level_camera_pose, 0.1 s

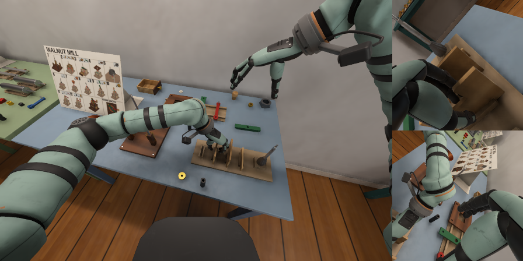R 141 197 276, 1 100 1, -91 0 41, 81, tips 13 -10 103, 18 89 104, 3 90 105. L 78 462 254, 0 100 0, -97 0 24, 22, tips 12 -22 104, 17 -57 105, 3 -56 105. Base. Head 0 43. Camera 519, 0 80 60, 100 0 0
R535549319501600501409500541081t500500500i500500500m500500500 L519616314500600500403500524022t500500500i500500500m500500500 B500500500 E500500

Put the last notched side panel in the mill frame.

L519617314500600500403500524022
